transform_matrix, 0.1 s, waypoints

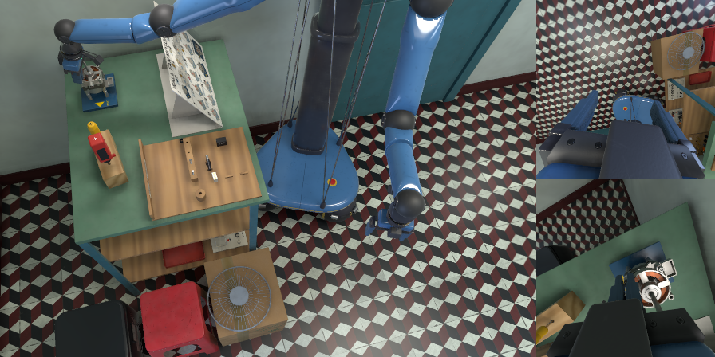R 187 -885 138, 3 -19 -98, -99 -15 0, 8. L 594 231 130, 0 0 -100, 0 -100 0, 94. Base. Camera 1103 -108 1356, -46 -3 -89, -15 99 4
right matrix: 0.151 -0.988 0.034 0.187 -0.970 -0.155 -0.188 -0.885 0.191 -0.005 -0.982 0.138; gripper: 0.008
left matrix: 1.000 0.000 0.000 0.594 0.000 -1.000 0.000 0.231 0.000 0.000 -1.000 0.130; gripper: 0.094
base: 0.000 0.000 0.000

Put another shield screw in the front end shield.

right matrix: 0.152 -0.988 0.028 0.187 -0.969 -0.155 -0.190 -0.885 0.192 0.002 -0.981 0.134; gripper: 0.000
left matrix: 1.000 0.000 0.000 0.594 0.000 -1.000 0.000 0.231 0.000 0.000 -1.000 0.129
